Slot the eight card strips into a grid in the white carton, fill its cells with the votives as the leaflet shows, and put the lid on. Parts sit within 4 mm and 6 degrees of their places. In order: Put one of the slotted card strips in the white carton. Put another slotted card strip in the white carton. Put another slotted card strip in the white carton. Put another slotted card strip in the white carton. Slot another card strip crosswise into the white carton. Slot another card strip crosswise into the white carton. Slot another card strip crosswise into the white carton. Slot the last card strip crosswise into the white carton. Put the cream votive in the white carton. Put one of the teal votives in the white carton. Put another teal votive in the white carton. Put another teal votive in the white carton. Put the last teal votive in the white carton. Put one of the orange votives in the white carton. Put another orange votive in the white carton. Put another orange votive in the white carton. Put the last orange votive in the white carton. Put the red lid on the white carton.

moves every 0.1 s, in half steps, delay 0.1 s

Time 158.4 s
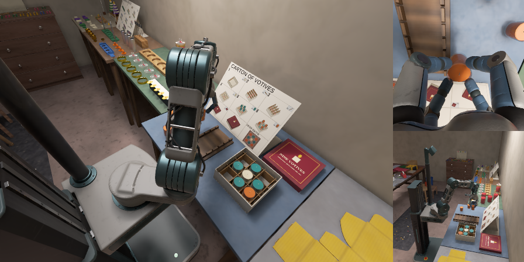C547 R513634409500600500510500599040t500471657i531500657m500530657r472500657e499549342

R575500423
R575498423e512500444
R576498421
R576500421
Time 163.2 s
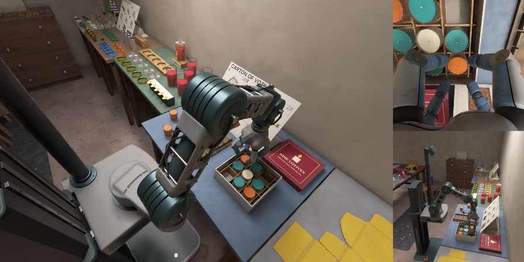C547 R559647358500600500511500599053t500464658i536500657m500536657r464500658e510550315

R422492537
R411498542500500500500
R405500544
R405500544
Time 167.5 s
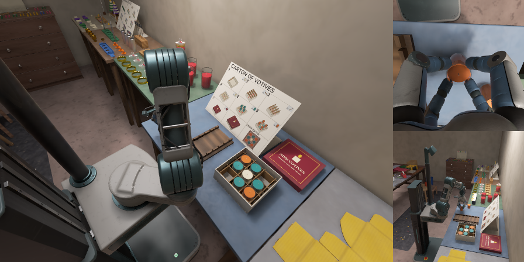C547 R470656402500600500511500599040t500471656i530500656m500530656r471500657e485550344

R500446500
R501428497e506488467
R505420496e508488465
R515428488
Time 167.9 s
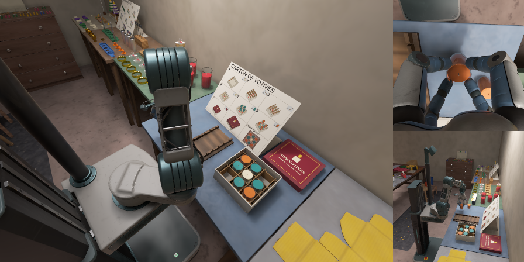C547 R470646402500600500510500599040t500471656i530500656m500530656r471500657e486548339

R535452473
R555476455
R573490439
R581498432
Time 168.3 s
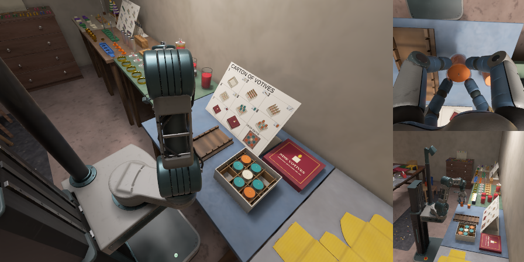C547 R477635396500600500510500599040t500471656i530500656m500530656r471500657e489545329

R582500431
R582500431
R584498430
R584498430
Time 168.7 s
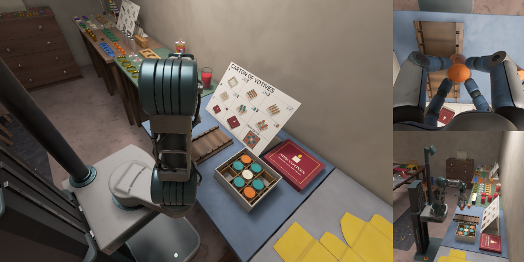C547 R494635382500600501510499599040t500471656i530500656m500530656r471500657e491543314

R584500430
R582500431
R582498431
R584500430
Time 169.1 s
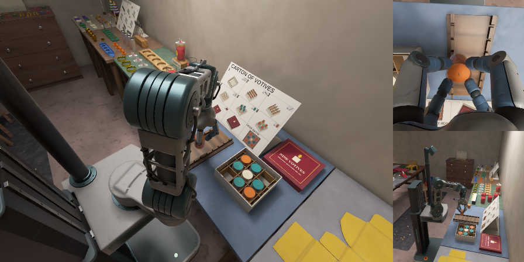C547 R511635366499600501510499599040t500471656i530500656m500530656r471500657e490542303

R584500430
R582500431
R578504435
R568508443
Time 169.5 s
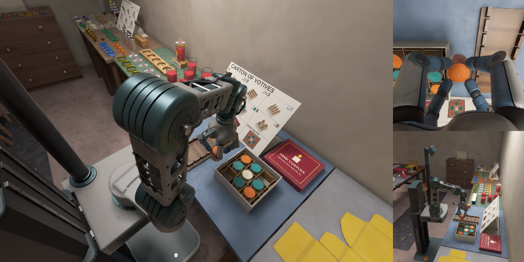C547 R529635351499600501510500599040t500471656i530500656m500530656r471500657e488542298

R549512461
R532510477
R513506490
hold
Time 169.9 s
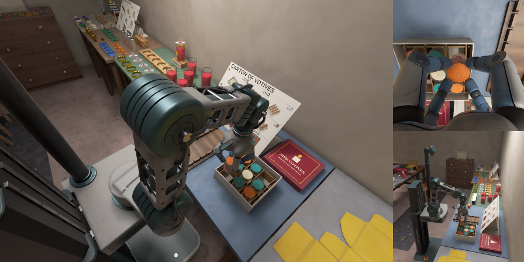C547 R539637341499600500510500599040t500471656i530500656m500530656r471500657e490542298

R500500500
R501500502499500498500
hold
hold
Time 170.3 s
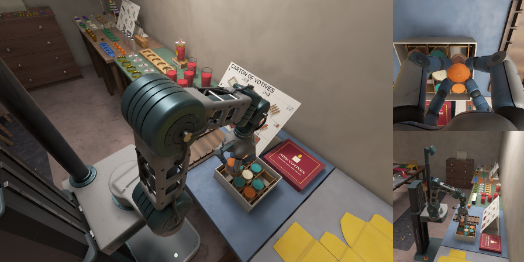C547 R540637341500600500510500599040t500471656i530500656m500530656r471500657e491542298

R499510498
R499522498
R499532498
R499536498
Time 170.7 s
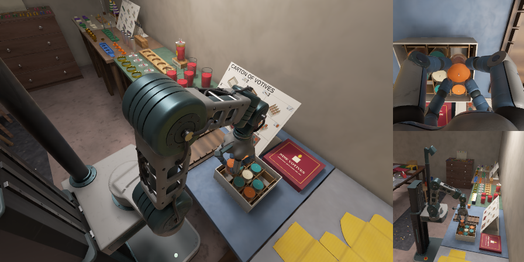C547 R540640341500600500510500599040t500471656i530500656m500530656r471500657e491542298

R500536500e514512509
R498538501
R497538499
R501538502
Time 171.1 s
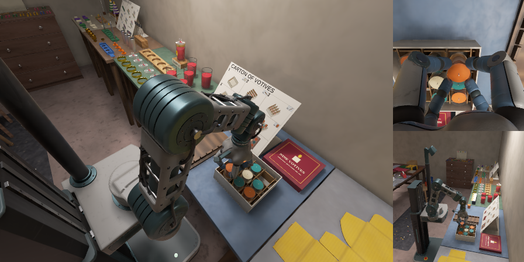C547 R540648341500600500510500599040t500471656i530500656m500530656r471500657e494544300

R500532500
R500522500
hold
R500502500
